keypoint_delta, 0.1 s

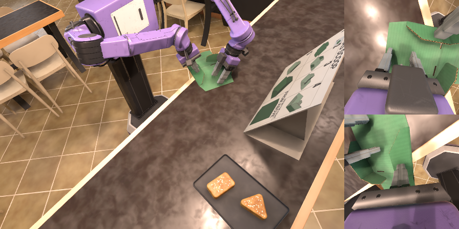R 27 615 744, 32 94 10, -90 34 -29, 0. L 122 628 685, -44 88 -15, -31 0 95, 50. Base. Camera 647, -12 78 61, 99 15 0

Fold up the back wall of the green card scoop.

R511509500494503499494502499 L500514500497500505500500497 B500500500
